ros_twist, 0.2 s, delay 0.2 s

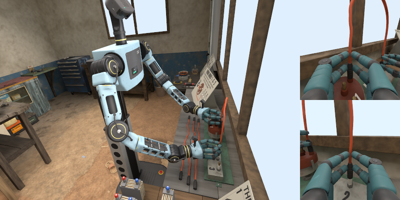R 562 -195 125, 93 36 2, 36 -93 0, 3, tips 19 -9 132, 19 11 132, -19 13 131, -19 -13 131. L 578 -20 175, 81 -59 2, -59 -81 -1, 3, tips 18 9 132, 19 -10 132, -19 -13 131, -19 13 131. Base. Camera 483 -824 708, -32 84 -44, 95 30 -11

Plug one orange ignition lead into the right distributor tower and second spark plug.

right_twist: {linear: {x: 0.000, y: 0.000, z: 0.000}, angular: {x: 0.00, y: 0.00, z: 0.00}}
right_gripper: {position: 0.022}
right_thumb: {thumb_x: 0.000, thumb_y: -0.047, thumb_z: 0.008}
right_index: {index_x: 0.000, index_y: 0.060, index_z: 0.015}
right_middle: {middle_x: 0.000, middle_y: 0.053, middle_z: 0.012}
right_ring: {ring_x: 0.000, ring_y: -0.050, ring_z: 0.013}
left_twist: {linear: {x: -0.002, y: -0.001, z: 0.001}, angular: {x: 0.00, y: 0.00, z: 0.00}}
left_gripper: {position: 0.023}
left_thumb: {thumb_x: 0.000, thumb_y: 0.047, thumb_z: 0.010}
left_index: {index_x: 0.000, index_y: -0.061, index_z: 0.016}
left_middle: {middle_x: 0.000, middle_y: -0.051, middle_z: 0.014}
left_ring: {ring_x: 0.000, ring_y: 0.052, ring_z: 0.015}
cmd_vel: {linear: {x: 0.000, y: 0.000}, angular: {z: 0.00}}
